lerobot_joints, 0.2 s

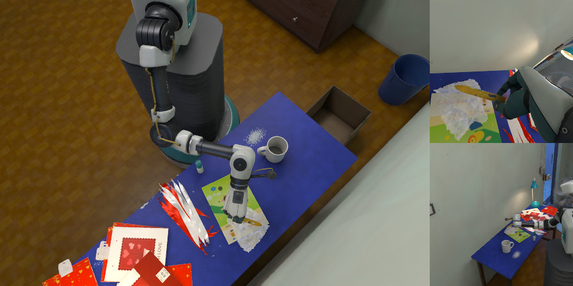R joints 12 40 89 -12 -89 77, 422 -608 115, -1 -27 -96, 15 -95 27, 3, tips 15 33 124, 16 58 125, 7 45 63, -10 43 56, -22 42 51. Torso joints 279. Camera 440 -782 1205, -15 36 -92, 96 28 -5
{"j1.pos": 12.4, "j2.pos": 39.9, "j3.pos": 88.8, "j4.pos": -12.5, "j5.pos": -88.7, "j6.pos": 77.2, "grip.pos": 3, "thumb_x.pos": 15.1, "thumb_y.pos": 33.1, "thumb_z.pos": 123.5, "index_x.pos": 16.3, "index_y.pos": 57.9, "index_z.pos": 124.9, "middle_x.pos": 6.9, "middle_y.pos": 44.8, "middle_z.pos": 62.9, "ring_x.pos": -10.0, "ring_y.pos": 42.9, "ring_z.pos": 56.0, "little_x.pos": -22.0, "little_y.pos": 41.8, "little_z.pos": 50.8, "t1.pos": 279.1}

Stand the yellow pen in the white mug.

{"j1.pos": 19.7, "j2.pos": 30.8, "j3.pos": 90.4, "j4.pos": -25.2, "j5.pos": -95.2, "j6.pos": 61.5, "grip.pos": 0, "thumb_x.pos": 17.1, "thumb_y.pos": 50.4, "thumb_z.pos": 117.6, "index_x.pos": 19.6, "index_y.pos": 39.1, "index_z.pos": 117.0, "middle_x.pos": 6.9, "middle_y.pos": 44.9, "middle_z.pos": 62.9, "ring_x.pos": -9.9, "ring_y.pos": 42.6, "ring_z.pos": 56.0, "little_x.pos": -21.4, "little_y.pos": 41.2, "little_z.pos": 51.3, "t1.pos": 279.1}
